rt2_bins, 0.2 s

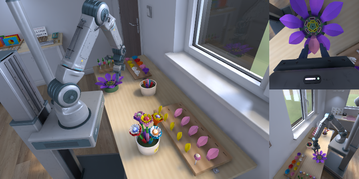R 246 423 72, -16 3 -99, 21 98 0, 39. Base. Camera 410 -601 704, -4 81 -59, 100 -1 -9

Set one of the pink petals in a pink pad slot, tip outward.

0 126 128 127 129 126 128 165 128 128 128
